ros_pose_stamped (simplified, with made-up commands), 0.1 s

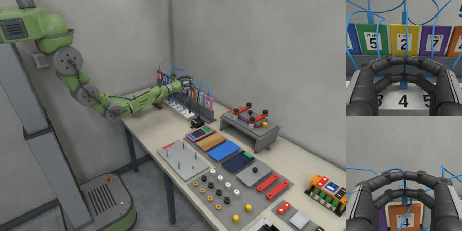R 767 -143 1016, 99 -8 10, -8 -100 1, 0, tips 19 -6 131, 18 6 132, -18 8 131, -18 -7 131. L 694 18 885, 100 0 0, 0 -100 0, 0, tips 18 6 131, 18 -6 131, -18 -7 132, -18 8 131. Base. Camera -10 -1135 1557, 45 71 -54, 83 -56 -5
right_pose: {position: {x: 0.7667, y: -0.1433, z: 1.0164}, orientation: {x: 0.670, y: -0.025, z: 0.741, w: 0.033}}
right_gripper: {position: 0.0000}
right_thumb: {thumb_x: 0.0189, thumb_y: -0.0064, thumb_z: 0.1314}
right_index: {index_x: 0.0184, index_y: 0.0058, index_z: 0.1317}
right_middle: {middle_x: -0.0184, middle_y: 0.0076, middle_z: 0.1311}
right_ring: {ring_x: -0.0184, ring_y: -0.0071, ring_z: 0.1315}
left_pose: {position: {x: 0.6937, y: 0.0180, z: 0.8854}, orientation: {x: 0.706, y: -0.001, z: 0.708, w: 0.002}}
left_gripper: {position: 0.0000}
left_thumb: {thumb_x: 0.0184, thumb_y: 0.0065, thumb_z: 0.1311}
left_index: {index_x: 0.0184, index_y: -0.0060, index_z: 0.1307}
left_middle: {middle_x: -0.0184, middle_y: -0.0072, middle_z: 0.1316}
left_ring: {ring_x: -0.0184, ring_y: 0.0077, ring_z: 0.1313}
base: {forward: 0.0000, left: 0.0000, turn_left: 0.000}

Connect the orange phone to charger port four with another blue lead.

right_pose: {position: {x: 0.7635, y: -0.1429, z: 1.0076}, orientation: {x: 0.678, y: -0.030, z: 0.734, w: 0.041}}
right_thumb: {thumb_x: 0.0188, thumb_y: 0.0025, thumb_z: 0.1251}
right_index: {index_x: 0.0184, index_y: -0.0080, index_z: 0.1225}
right_middle: {middle_x: -0.0184, middle_y: -0.0062, middle_z: 0.1221}
right_ring: {ring_x: -0.0184, ring_y: 0.0068, ring_z: 0.1223}
left_pose: {position: {x: 0.6937, y: 0.0179, z: 0.8850}, orientation: {x: 0.706, y: -0.001, z: 0.708, w: 0.003}}
left_gripper: {position: 0.0001}
left_thumb: {thumb_x: 0.0185, thumb_y: -0.0019, thumb_z: 0.1250}
left_index: {index_x: 0.0184, index_y: 0.0066, index_z: 0.1220}
left_middle: {middle_x: -0.0184, middle_y: 0.0065, middle_z: 0.1228}
left_ring: {ring_x: -0.0184, ring_y: -0.0059, ring_z: 0.1227}
base: {forward: -0.0001, left: 0.0000, turn_left: 0.000}
